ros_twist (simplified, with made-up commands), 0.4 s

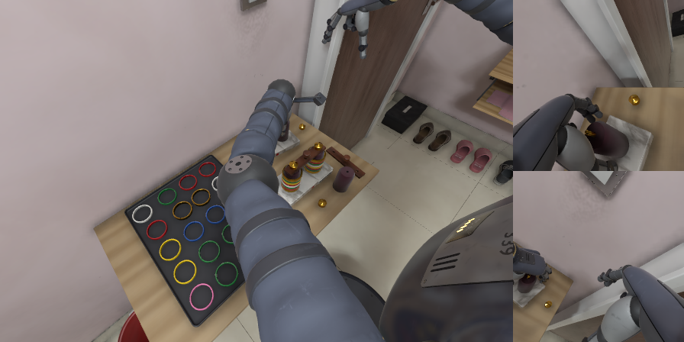R 540 -360 323, 0 0 -100, 100 0 0, 96, tips 15 -12 123, 24 105 124, 6 106 125, -10 40 66, -22 39 60. L 605 -214 90, 0 -1 -100, -71 71 0, 68, tips 15 -5 124, 24 -88 126, 6 -88 125, -10 -41 62, -21 -39 57. Base. Camera 209 222 645, 45 -35 -82, -65 -76 -3

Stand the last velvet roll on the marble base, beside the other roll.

right_twist: {linear: {x: 0.000, y: 0.000, z: 0.000}, angular: {x: 0.00, y: 0.00, z: 0.00}}
right_gripper: {position: 0.096}
right_thumb: {thumb_x: 0.000, thumb_y: 0.000, thumb_z: 0.000}
right_index: {index_x: 0.000, index_y: 0.000, index_z: 0.000}
right_middle: {middle_x: 0.000, middle_y: 0.000, middle_z: 0.000}
right_ring: {ring_x: 0.000, ring_y: 0.000, ring_z: 0.000}
right_little: {little_x: 0.000, little_y: 0.000, little_z: 0.000}
left_twist: {linear: {x: -0.048, y: 0.000, z: 0.132}, angular: {x: 0.00, y: 0.00, z: 0.01}}
left_gripper: {position: 0.068}
left_thumb: {thumb_x: 0.000, thumb_y: 0.000, thumb_z: 0.000}
left_index: {index_x: -0.002, index_y: -0.001, index_z: 0.000}
left_middle: {middle_x: 0.000, middle_y: 0.000, middle_z: 0.000}
left_ring: {ring_x: 0.000, ring_y: 0.001, ring_z: 0.006}
left_little: {little_x: -0.001, little_y: 0.000, little_z: 0.002}
cmd_vel: {linear: {x: 0.000, y: 0.000}, angular: {z: 0.000}}
